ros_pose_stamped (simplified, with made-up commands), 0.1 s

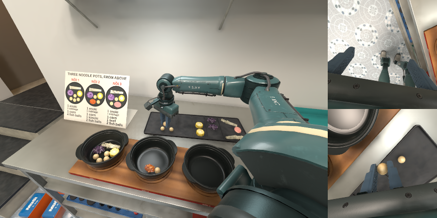R 465 -350 114, 2 -1 -100, 99 14 2, 21. L 508 259 242, 0 0 -100, 0 -100 0, 110. Base. Head -38 35. Camera 99 -54 527, 65 -51 -57, -62 -79 0
right_pose: {position: {x: 0.4652, y: -0.3504, z: 0.1144}, orientation: {x: 0.657, y: 0.754, z: 0.004, w: 0.010}}
right_gripper: {position: 0.0207}
left_pose: {position: {x: 0.5079, y: 0.2594, z: 0.2418}, orientation: {x: 1.000, y: 0.000, z: 0.000, w: 0.000}}
left_gripper: {position: 0.1100}
base: {forward: 0.0000, left: 0.0000, turn_left: 0.000}
head: {pan: -0.665, tilt: 0.609}

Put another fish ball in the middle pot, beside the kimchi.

right_pose: {position: {x: 0.4397, y: -0.3102, z: 0.1184}, orientation: {x: 0.596, y: 0.803, z: 0.005, w: 0.005}}
right_gripper: {position: 0.0167}
left_pose: {position: {x: 0.5077, y: 0.2593, z: 0.2420}, orientation: {x: 1.000, y: 0.000, z: 0.000, w: 0.000}}
base: {forward: 0.0001, left: -0.0001, turn_left: 0.000}
